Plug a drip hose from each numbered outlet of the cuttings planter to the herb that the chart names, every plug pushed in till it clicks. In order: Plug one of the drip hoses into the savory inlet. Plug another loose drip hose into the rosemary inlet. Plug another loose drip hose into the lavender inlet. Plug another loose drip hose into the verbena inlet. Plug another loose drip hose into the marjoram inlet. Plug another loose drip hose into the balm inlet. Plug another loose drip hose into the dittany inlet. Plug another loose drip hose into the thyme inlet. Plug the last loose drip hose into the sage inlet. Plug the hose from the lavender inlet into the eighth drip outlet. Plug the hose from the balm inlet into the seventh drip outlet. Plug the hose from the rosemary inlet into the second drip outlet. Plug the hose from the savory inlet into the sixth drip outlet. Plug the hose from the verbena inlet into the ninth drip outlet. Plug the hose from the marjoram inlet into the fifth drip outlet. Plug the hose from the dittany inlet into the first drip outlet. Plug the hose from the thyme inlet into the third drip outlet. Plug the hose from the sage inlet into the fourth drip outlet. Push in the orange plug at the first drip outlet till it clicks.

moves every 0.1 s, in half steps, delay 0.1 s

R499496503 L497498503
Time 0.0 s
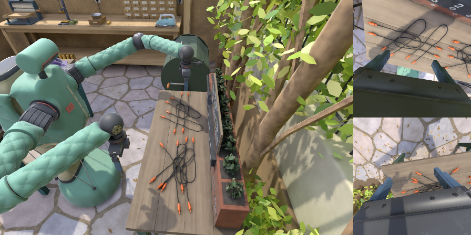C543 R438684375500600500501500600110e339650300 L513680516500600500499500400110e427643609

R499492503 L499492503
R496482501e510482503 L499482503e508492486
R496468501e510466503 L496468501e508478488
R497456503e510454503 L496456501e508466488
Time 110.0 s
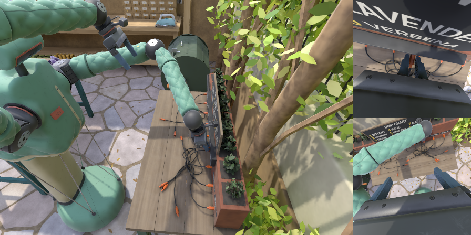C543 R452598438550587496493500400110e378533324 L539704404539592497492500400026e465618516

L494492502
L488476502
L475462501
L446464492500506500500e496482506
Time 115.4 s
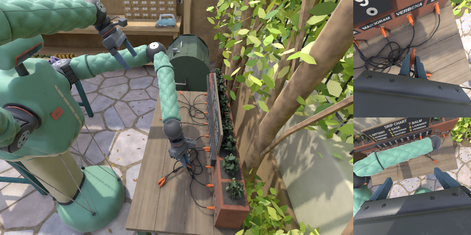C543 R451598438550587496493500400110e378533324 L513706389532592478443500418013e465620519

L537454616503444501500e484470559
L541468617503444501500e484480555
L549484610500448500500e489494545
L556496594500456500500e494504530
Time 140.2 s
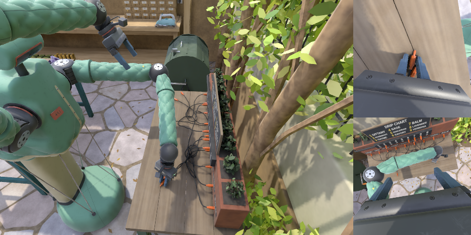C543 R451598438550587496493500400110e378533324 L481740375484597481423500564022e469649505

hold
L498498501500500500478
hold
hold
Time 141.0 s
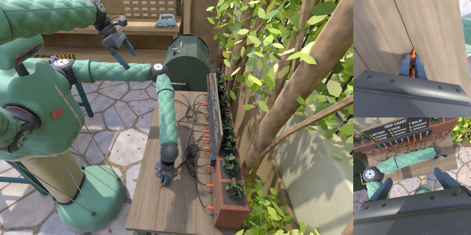C543 R451598438550587496493500400110e377533324 L481740375484597481423500564013e469649505

hold
hold
L497496503
L496496506
hold
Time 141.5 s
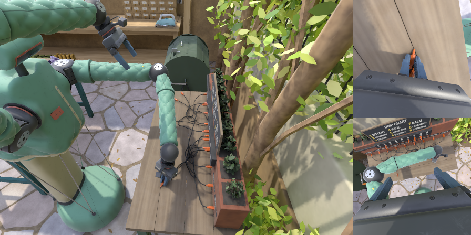C543 R451598438550587496493500400110e377533324 L481740375484597481423500564013e469649505

hold
L499496503
hold
L499494503
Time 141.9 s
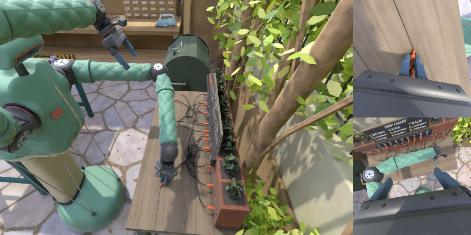C543 R451598438550587496493500400110e377533324 L481739376484597481423500564013e469649505

L499480503e500492496
L501460504500498500500
L510442509498486501500
L521434516498472501500
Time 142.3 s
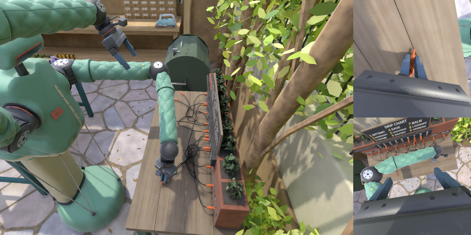C543 R451598438550587496493500400110e378533324 L481734376484597480422500562013e469644507

L535436519498456501500e497468531
L541452519496440501500e498468522
L544464516496432501500e497472520
L544464516496432501500e496470518
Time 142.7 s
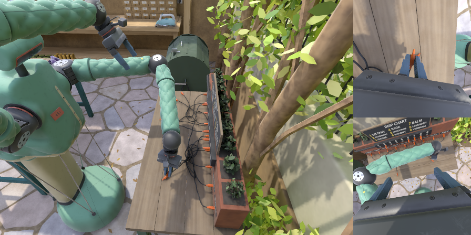C543 R451598438550587496493500400110e377533324 L489723380492596474404500529013e468635514

L542468516496432500500
L542464516496432500500
L542464514496432500500e496466501
L544464516497430497500
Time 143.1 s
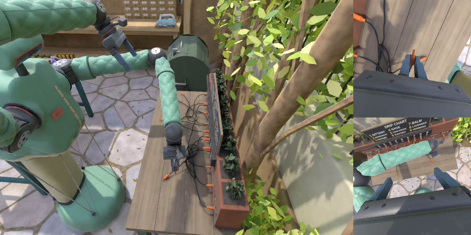C543 R451598438550587496493500400110e377533324 L499716383506595470402500479013e467627517

L544464516497432497500
L542466516497432497500e496470484
L545464517497430497500e496466478
L542464516497432497500e497470474
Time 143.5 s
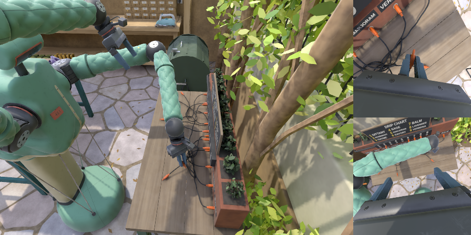C543 R451598438550587496493500400110e377533324 L509709386522594475425500433013e465617515

L542466514497432497500e497474469
L542466516499430496500e498476460
L546466515500432496500e498482456
L549470512500438496500e500490453
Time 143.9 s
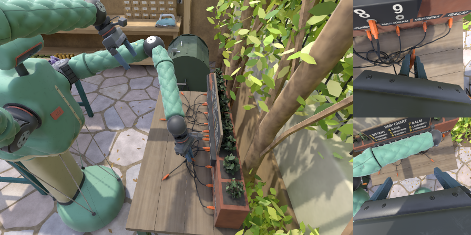C543 R451598438550587496493500400110e377533324 L519702389534593488468500405013e464609509

L548486508499460498500e504508460
L546498502499482498500e507522472
L529504504e506524483
L510502503
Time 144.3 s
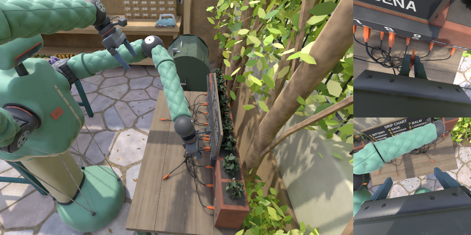C543 R451598438550587496493500400110e378533324 L529701390537593497493500400013e464610504

hold
hold
hold
L498496501
